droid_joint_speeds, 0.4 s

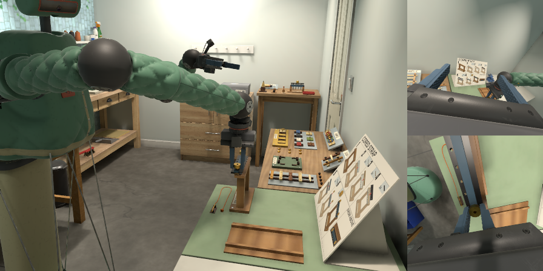R joints 102 30 -113 96 -82 72 -27, 812 -76 168, 0 0 -100, 100 -1 0, 23. L joints 43 63 -28 135 38 -42 -128, 719 243 477, 87 -49 -7, -47 -87 16, 110. Torso joints 761. Base. Camera 961 -1216 597, -22 94 -27, 97 23 1

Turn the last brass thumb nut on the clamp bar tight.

[0.07, -0.03, -0.10, 0.00, 0.07, -0.08, 2.01, 1.00, 0.00, 0.00, 0.00, 0.00, 0.00, 0.00, 0.00, 0.00, 0.001, 0.000, 0.000, 0.000]
